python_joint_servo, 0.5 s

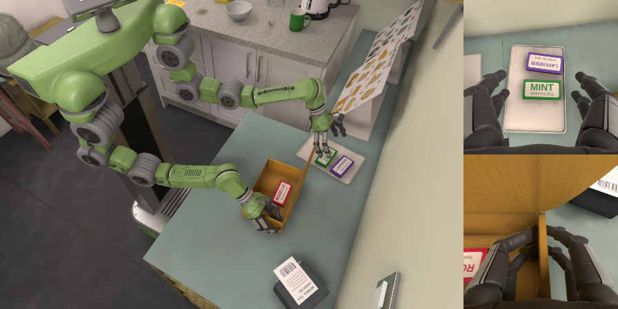R joints -15 -25 74 57 2 -69 124, 642 -108 36, 76 -4 -65, 1 -100 8, 2, tips 19 -8 146, 18 10 146, -18 9 145, -18 -10 145. L joints 13 10 66 36 42 -96 98, 709 284 94, 57 -10 -82, -17 -98 0, 112, tips 18 64 147, 18 -64 147, -18 -64 147, -18 64 146. Torso joints 581. Base. Camera 715 -492 976, -31 50 -81, 88 48 -4
right.servo_j([-0.266, -0.440, 1.287, 1.003, 0.042, -1.204, 2.168])
right.gripper.move(0.002)
right.move_thumb(0.019, -0.008, 0.146)
right.move_index(0.018, 0.010, 0.146)
right.move_middle(-0.018, 0.009, 0.145)
right.move_ring(-0.018, -0.010, 0.145)
left.servo_j([0.225, 0.177, 1.156, 0.635, 0.735, -1.673, 1.702])
left.gripper.move(0.112)
left.move_thumb(0.018, 0.064, 0.147)
left.move_index(0.018, -0.064, 0.147)
left.move_middle(-0.018, -0.064, 0.147)
left.move_ring(-0.018, 0.064, 0.146)
torso.move(0.581)
base.move(0.000, 0.000, 0.000)

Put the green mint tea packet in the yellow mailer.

right.servo_j([-0.266, -0.443, 1.288, 1.006, 0.041, -1.202, 2.169])
right.gripper.move(0.000)
right.move_thumb(0.019, 0.023, 0.125)
right.move_index(0.018, -0.036, 0.111)
right.move_middle(-0.018, -0.035, 0.108)
right.move_ring(-0.018, 0.034, 0.110)
left.servo_j([0.210, 0.185, 1.021, 0.622, 0.669, -1.498, 1.604])
left.move_index(0.018, -0.064, 0.146)
left.move_middle(-0.018, -0.065, 0.147)
left.move_ring(-0.018, 0.063, 0.147)
